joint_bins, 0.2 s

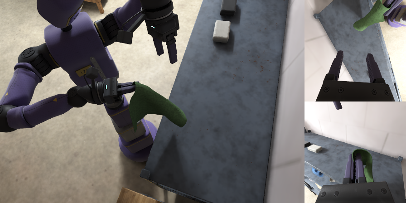R joints 102 32 -90 118 15 -13 -103, 334 121 1670, 30 95 1, 94 -30 18, 2. L joints 148 40 -102 66 113 -111 129, 345 221 1768, 36 -4 -93, -92 -19 -35, 47. Torso joints 831. Camera 644 87 2189, -42 10 -90, 43 90 -11

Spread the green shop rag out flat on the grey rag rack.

190 125 83 122 163 144 134 0 116 150 136 143 143 141 130 178 128
